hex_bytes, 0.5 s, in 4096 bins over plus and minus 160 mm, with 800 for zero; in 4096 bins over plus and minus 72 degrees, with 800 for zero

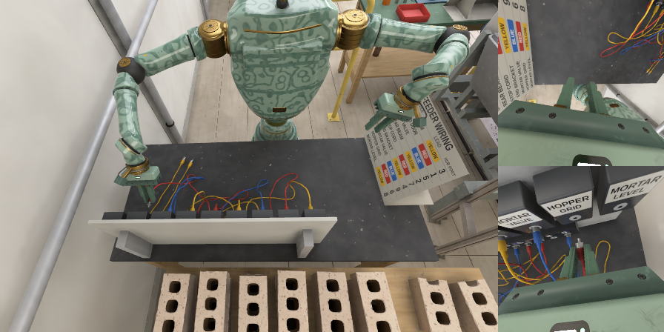R -408 770 333, 0 87 -49, -100 1 1, 13. L 369 656 519, -34 94 2, -94 -34 5, 26. Base. Camera 969, -6 86 51, 100 7 0

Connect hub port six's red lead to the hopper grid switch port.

8757F78458048047FEFFB800800800800800800C2A800800800
